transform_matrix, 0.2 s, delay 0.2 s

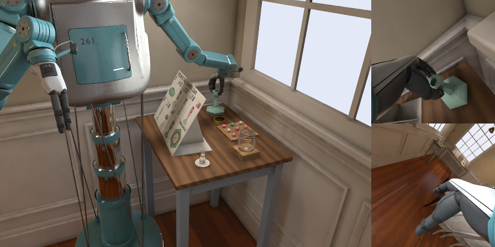R 433 -189 1212, 0 0 -100, 100 0 0, 96, tips 15 -12 123, 21 106 124, 4 106 125. L -180 689 915, 0 0 -100, 99 11 0, 42, tips 15 -18 124, 21 -75 125, 4 -75 125. Base. Camera 1203 -237 1559, -79 41 -46, 46 89 1
right matrix: 0.000 1.000 0.000 0.433 1.000 0.000 0.000 -0.189 0.000 0.000 -1.000 1.212; gripper: 0.096; thumb: 0.015 -0.012 0.123; index: 0.021 0.106 0.124; middle: 0.004 0.106 0.125
left matrix: -0.111 0.994 0.004 -0.180 0.994 0.111 0.002 0.689 0.002 0.005 -1.000 0.915; gripper: 0.042; thumb: 0.015 -0.018 0.124; index: 0.021 -0.075 0.125; middle: 0.004 -0.075 0.125
base: 0.000 0.000 0.000

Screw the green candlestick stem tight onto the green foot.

left matrix: -0.105 0.994 0.002 -0.180 0.994 0.105 0.000 0.689 0.000 0.002 -1.000 0.916; gripper: 0.022; thumb: 0.016 -0.033 0.122; index: 0.021 -0.064 0.123; middle: 0.004 -0.069 0.124
